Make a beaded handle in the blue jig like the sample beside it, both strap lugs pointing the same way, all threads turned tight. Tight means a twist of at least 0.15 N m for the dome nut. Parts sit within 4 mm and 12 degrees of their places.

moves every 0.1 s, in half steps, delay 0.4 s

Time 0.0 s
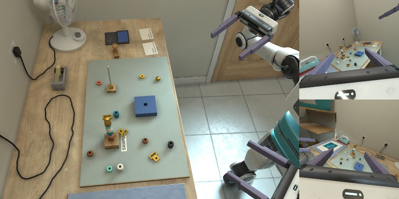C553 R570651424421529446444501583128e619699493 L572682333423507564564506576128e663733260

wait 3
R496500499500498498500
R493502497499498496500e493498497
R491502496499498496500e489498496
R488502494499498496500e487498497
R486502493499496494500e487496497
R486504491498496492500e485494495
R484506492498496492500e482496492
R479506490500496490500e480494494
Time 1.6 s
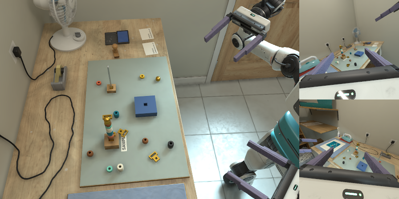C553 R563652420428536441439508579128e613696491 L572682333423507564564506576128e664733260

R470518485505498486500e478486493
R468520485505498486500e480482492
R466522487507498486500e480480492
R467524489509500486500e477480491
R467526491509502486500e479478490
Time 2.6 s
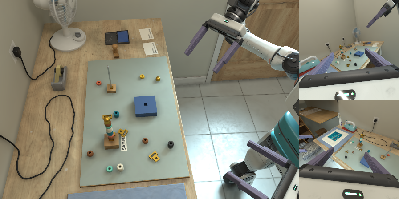C553 R546663413443560443440517578128e601686487 L572682333423507564564506576128e663733260

R468534514514510489500e493476497
R469532517514510489500e493478497
R472530521512510489500e498476500
R475530526512510489500e499476502
R476530528512512489500e498478499 Le498500500
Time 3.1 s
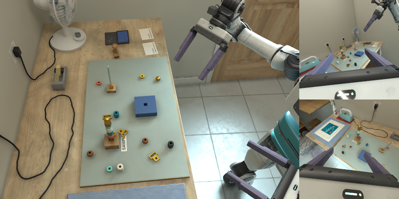C553 R536673415450575456448515584128e597679485 L572682333423507564564506576128e663733260

R478528530512512491500e500482498
R481524531512510491500e500480500 Le506496499
R483522533512510491500e502480500
R485520532511512493500e502482500
R487518532509510496500e505488503
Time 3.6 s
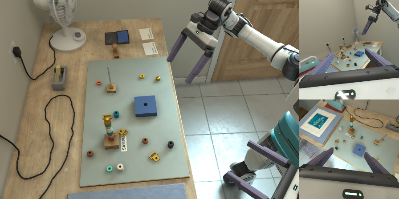C553 R529680421455584469457510590128e597673485 L572682333423507564564506576128e664733260

R490514529507508496500e505490503
R491514525507508494500e502492501
R493512522507508496500e497492497
R494508518505506497500e500492498
R497504513e505494503
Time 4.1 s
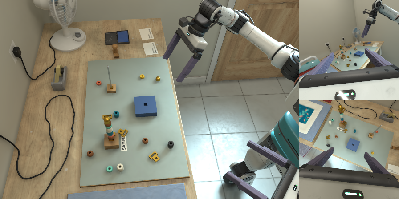C553 R525686430459589482467504594128e597668485 L572681333423507564564506576128e664732260

R498502509502502500500
hold
hold
hold
hold
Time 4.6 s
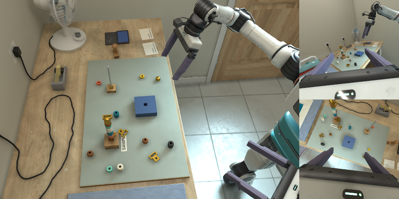C553 R523688435461591488472500596128e598667485 L572681333423507564564506576128e663733259

B500500499
B500500489
B500500472
R501502504 B500500459
L499500504 B500500457
L500500502 B500500468
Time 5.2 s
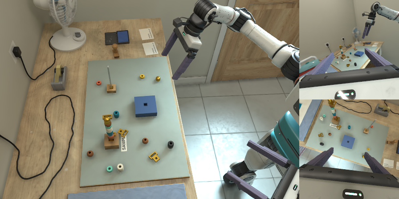C553 R525689438460591490474500597128e599667486 L571682335425507566566506575128e662733260

B501500486
R499498496 L501500496 B508500498
B520500501
B533500498
R494504499 B544500496
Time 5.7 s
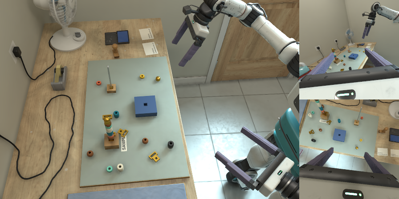C553 R534689455459591494485500599128e614667494 L568682348433507574574506567128e649733262

B552500495
B558500495
B561499494
B561499494
B557500495
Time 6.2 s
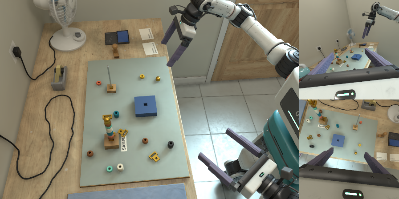C553 R512689453459591495486500599128e596667492 L545681345433507574575506566128e629733259

B551500496
B543500496
B533500497
B520500498
B507500499
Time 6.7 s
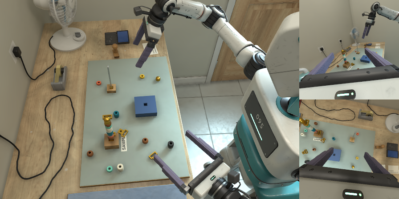C553 R482689451460591495488500599128e566667489 L513682343435507576576506565128e595733256

hold
hold
hold
hold
hold
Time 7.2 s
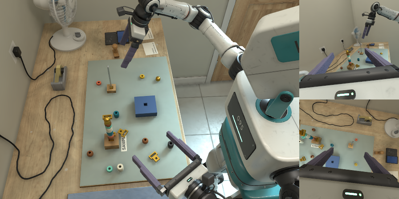C553 R476689451459591496489500599128e557667488 L506681343435507576576506564128e584733255

hold
R497520503500500500460 L502500489
R494544508500500500460 L503500477
R494566512500500500460 L503500462
R493582514 L504500448
R488588511500500500460 L507500435
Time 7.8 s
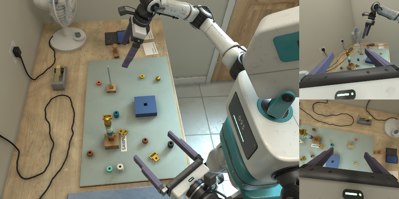C553 R476689451459591496489500599128e558667488 L506682343435507576576506564128e585732254

R483588508500500500460 L508500428
R477582505500500500460 L507500426
R470570505500500500471 L507500426
R473548500 L507500433
R482530500 L507500441
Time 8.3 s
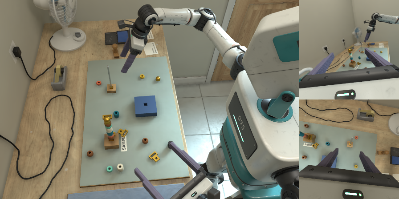C553 R473710454460591496489500599080e563673491 L508682329435507576576506564128e598728245

R489518498 L505500458
R494510499 L502500473
R496504501 L501500487
hold
R500500500
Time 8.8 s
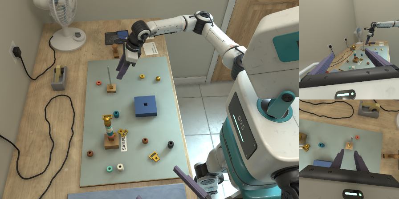C553 R467724455460592496489500599040e560675490 L510681310435507576576506564128e607727243

hold
R498502499
R483516498
R469530497
R458532495
R456526496
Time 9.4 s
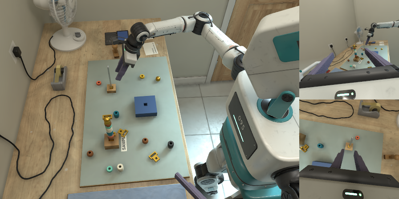C553 R466725455460591496489500599040e560676490 L510681308435507576576506564128e608727244

R469516497e478502487
R481506498e488498493
R492500500e498496499
hold
hold
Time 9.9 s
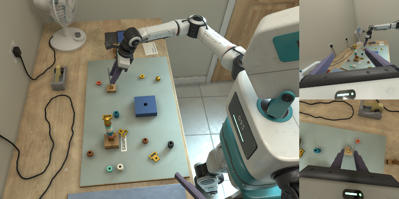C553 R457732454460592495489500599040e552678485 L510681308435507576576506564128e608727244

R500500500500500500460
hold
hold
hold
hold
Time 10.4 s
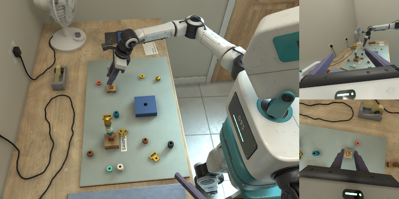C553 R455733454460591496489500599039e552677485 L510681308435507576576506564128e608727244

hold
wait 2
R500484500
R502468500
R510452491
R523446482
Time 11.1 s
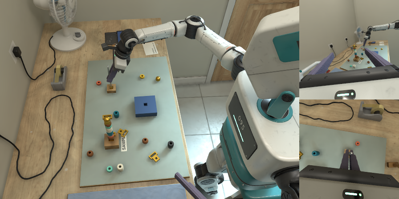C553 R455732454460591496489500599005e552677485 L510681308435507576576506564128e608727244

R547452471500502500500
R570462457
R580476448
R584486445
R586494445
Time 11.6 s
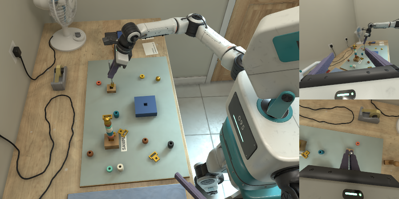C553 R463720449459591496490500599005e554674486 L510681308435507576576506564128e608727244

R584498445498500499500
R580508448
R573516452
R553520465
R534522478
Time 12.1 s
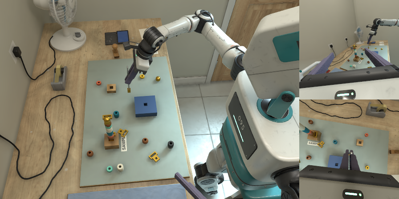C553 R483717436459591496490500599005e562673491 L510681308435507576576506564128e608727244

R520518487
R510510491
R503504497
hold
hold
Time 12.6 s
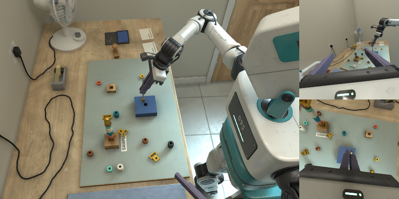C553 R496722427459591496490500599005e565674492 L510681308435507576576506564128e608727244

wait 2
R501500498
R505504497
R507506496
R506508499
R504510499
